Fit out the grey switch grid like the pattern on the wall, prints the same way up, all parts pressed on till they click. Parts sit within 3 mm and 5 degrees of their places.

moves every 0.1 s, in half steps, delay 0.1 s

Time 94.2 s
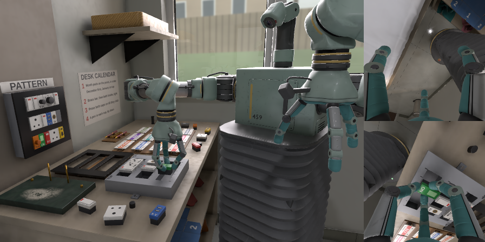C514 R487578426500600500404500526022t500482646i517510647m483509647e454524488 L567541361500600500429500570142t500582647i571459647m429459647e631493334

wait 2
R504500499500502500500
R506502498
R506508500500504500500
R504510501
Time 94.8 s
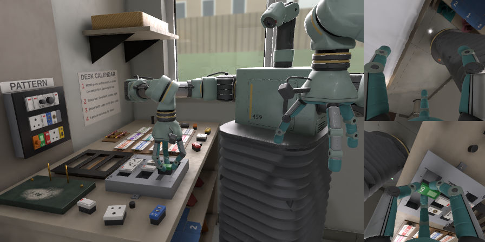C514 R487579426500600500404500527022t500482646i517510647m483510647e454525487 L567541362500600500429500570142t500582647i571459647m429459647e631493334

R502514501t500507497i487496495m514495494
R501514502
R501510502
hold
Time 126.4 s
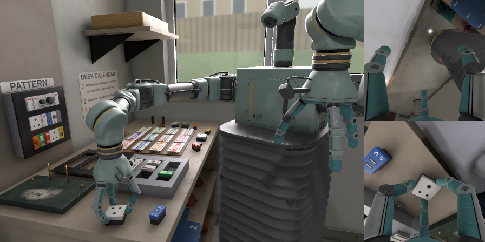C514 R455590385500600500400500497050t500474647i532519647m470517647e463525456 L567541361500600500429500570142t500582647i571459647m429459647e631493334

Rt500501500i499499500m502499500
Rt500503499i494496499m507495498
Rt500505497i489494497m512493496
Rt500508496i487493496m513493495
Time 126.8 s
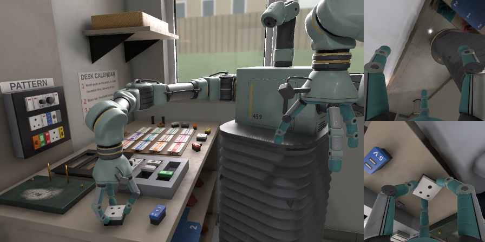C514 R455590385500600500400500497046t500476647i531517647m471516647e463526455 L567541361500600500429500570142t500582647i571459647m429459647e631493334

Rm512494496
Ri488495496
Ri488495497
hold
hold
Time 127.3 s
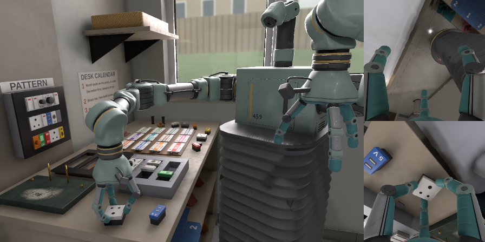C514 R455590385500600500400500497045t500476646i531517646m472516646e463526455 L567541361500600500429500570142t500582647i571459647m429459647e631493334

R501482504500502500500e502498493
R502462506500504500500e501490496
R505424517500518500500
R509394531501538502500t500506498m512496497
R516396556500568500500
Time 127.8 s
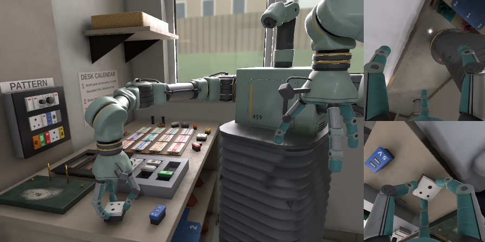C514 R455584386500600500400500502045t500476646i531517646m472516646e462522457 L567541361500600500429500570142t500582647i571459647m429459647e631493334

R523420579500598500500
R527454600500622500500
R528476609500636500500
R529492614500642500500e472532598
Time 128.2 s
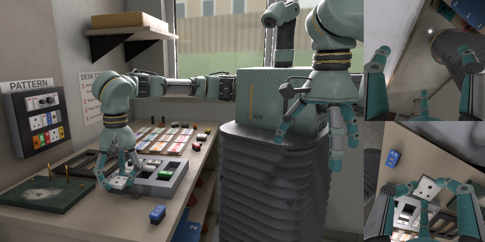C514 R459572397500600500413500550045t500476646i531517646m472516647e457518470 L567541361500600500429500570142t500582647i571459647m429459647e631493334

R531496614500644500500e477542599
R531498614500644500500i487496496m513495496
R530498610500638500500
R526504595499620498500
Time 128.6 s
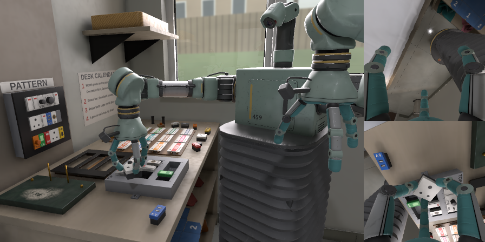C514 R463572415500600500471500596045t500477646i531518646m472516647e454524486 L567541362500600500429500570142t500582647i571459647m429459647e631493334

R522512575499596498500
R514522548500564500500
R508528527502536499500
R506522513502516499500
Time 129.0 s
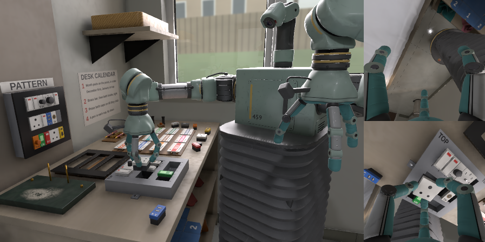C514 R466574426500600499521501598045t500477646i531518646m472516647e454529494 L567541362500600500429500570142t500582647i571459647m429459647e631493334

hold
hold
hold
hold
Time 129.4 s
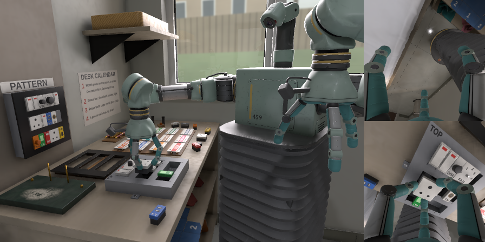C514 R466576427500600500525500597045t500477646i531518646m472516647e454530495 L567541362500600500429500570142t500582647i571459647m429459647e631493334

R500500500
R500504500
R500510500
R502516501
R502520501
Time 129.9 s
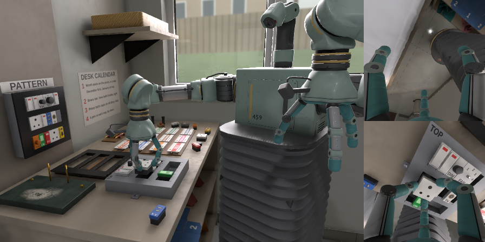C514 R466578427500600500525500597045t500477646i531518646m472516647e454531495 L567541362500600500429500570142t500582647i571459647m429459647e631493334

R502522501
R501524502
R501522502
R501516502
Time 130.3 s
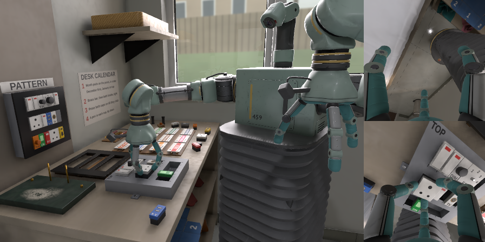C514 R466582427500600500525500597045t500477646i531518646m472516647e454534495 L567541362500600500429500570142t500582647i571459647m429459647e631493334

Rt500505498m514496495
hold
R502498501
hold
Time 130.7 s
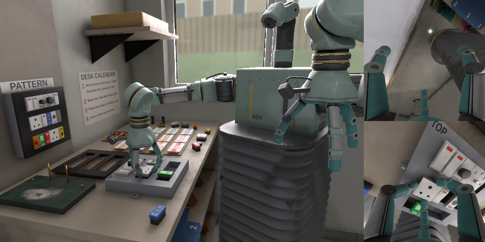C514 R466583427500600500525500597045t500477646i531518646m472516646e454534495 L567541362500600500429500570142t500582647i571459647m429459647e631493334

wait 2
Rt500503499i490497497m510497497
Rt500501499i497499499m503499499
Rt500499500i501500500m499500500
Rt500498500i502501500m498501500
Rt500497500i502502500m498502500
Rt500496500i503502500m497502500
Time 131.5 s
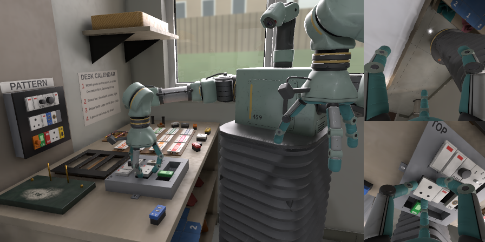C514 R466583427500600500525500597049t500475646i533519646m470517646e454534495 L567541362500600500429500570142t500582647i571459647m429459647e631493334

Rt500489500i504503500m495503500
Rt500489501i502501500m498501500
Ri499499500
Ri497498500
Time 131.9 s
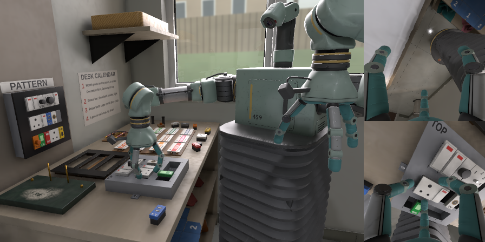C514 R466583427500600500525500597062t500464646i536521646m466520646e454534495 L567541362500600500429500570142t500582647i571459647m429459647e631493334

R501496502
R501488502
R501478502t500504500i497498500m503498500
R502474501t500512500i490494500m510494500
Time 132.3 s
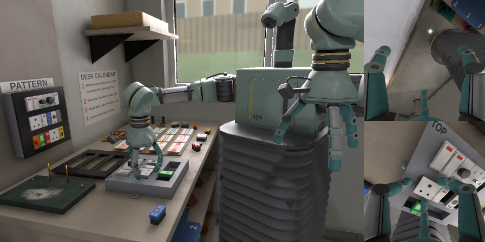C514 R466582427500600500525500597059t500463647i533519646m467519646e454534495 L567541362500600500429500570142t500582647i571459647m429459647e631493334

R502474501t500512500m510494500
R503482503t500512500i490494500m510494500
R502488506t500505500i490494500m510494500
R501494510t500505500i496498500m504498500
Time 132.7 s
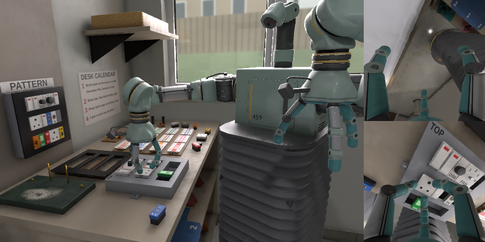C514 R466579427500600500525500597032t500477647i521512646m479512647e454532495 L567541362500600500429500570142t500582647i571459647m429459647e631493334

R501496510t500504500i496498500m504497500
Rt500505498i495497498m505497498
Rt500514494i482490491m518490491
Rt500504498i496498498m504498498
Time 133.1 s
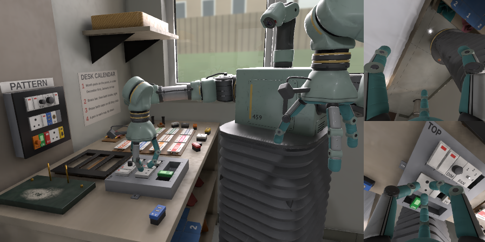C514 R466579428500600500525500597014t500485644i513507644m488507644e454532496 L567541362500600500429500570142t500582647i571459647m429459647e631493334

Rt500508497i490495495m510494495
Rt500492504i508505505m491505505
hold
hold
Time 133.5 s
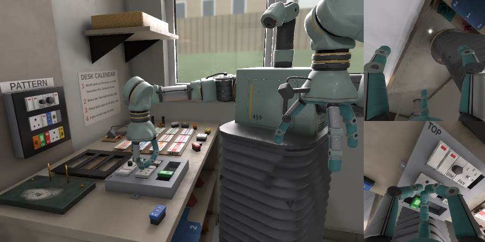C514 R466579428500600500525500597015t500483646i513508645m487507645e454532496 L567541362500600500429500570142t500582647i571459647m429459647e631493334

R502508501
R502516501
R502526501
R501528502
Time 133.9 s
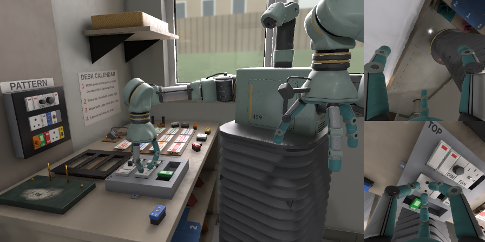C514 R466581428500600500525500597022t500481647i516509646m484509647e454533496 L567541362500600500429500570142t500582647i571459647m429459647e631493334

R501528502
R501534504
R501534504
hold
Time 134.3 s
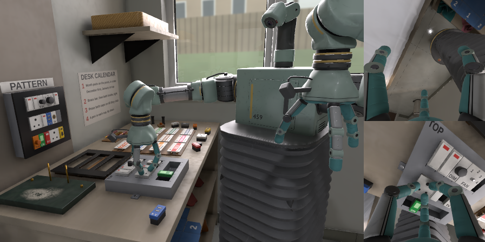C514 R466582428499600499525501597022t500481646i516510646m484510646e454534497 L568541362500600500429500570142t500582647i571459647m429459647e631493334

R501532504i501499501
Rt500503499i496497499m504497499
Rt500509496i489493495m511493495
Rt500515493i482489490m518489490
R502526508t500515493i483489489m517489489
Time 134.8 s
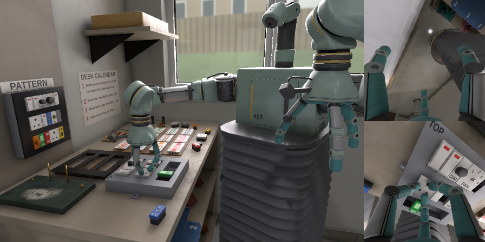C514 R466583427499600498525502597010t500485644i510506643m490506643e454535496 L568541361500600500429500570142t500582647i571459647m429459647e631493334

R504508513t500507498i494496496m506496496
R504486515t500493504i506505503m494505503
R507462508t500482506i517511506m483511506
R508442491t500481505i517511506m483511506e498470471
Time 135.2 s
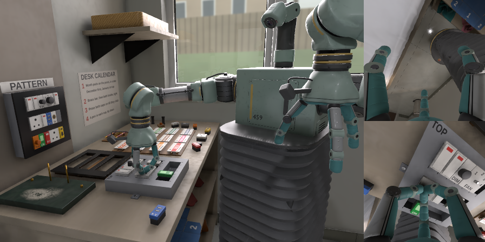C514 R466583428500600499525501597005t500487643i508504642m492504641e454534497 L567541361500600500429500570142t500582647i571459647m429459647e631493334

R518444453500504500500e500476437
R527460415500508500500t500496500e505488403
R540480374500512500500
R551492346500516500500t500501500i501501500
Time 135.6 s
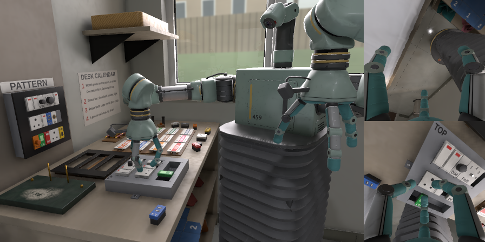C514 R469576421500600500527500596039t500471646i523513647m477513646e454531485 L567541362500600500429500570142t500582647i571459647m429459647e631493334

R556498329500516500500
R558504327500516500500
R549520348499514502500
R540540380499512502500
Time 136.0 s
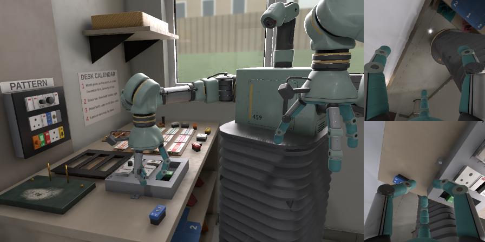C514 R477576395501600501535499594039t500472646i524514647m476514647e461530459 L567541361500600500429500570142t500582647i571459647m429459647e631493334

R528548423
R515544458498506501500
R506528484
R501514496
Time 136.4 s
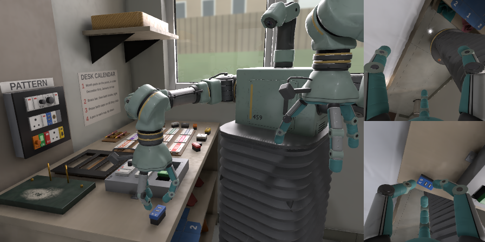C514 R481583382500600501539500592039t500472646i524514647m476514647e466534450 L567541361500600500429500570142t500582647i571459647m429459647e631493334

hold
hold
hold
R501506504500498500500
R499512504499496498500
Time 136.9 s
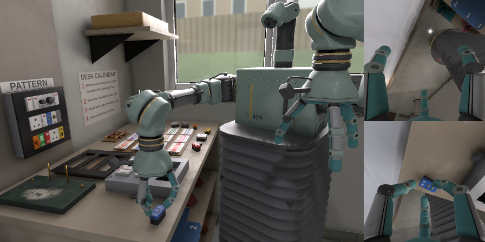C514 R481584381500600500540500592039t500472646i524514647m476514647e466535449 L567541361500600500429500570142t500582647i571459647m429459647e631493334

R499524504e504526499
R499530502
R501528502
R501522502
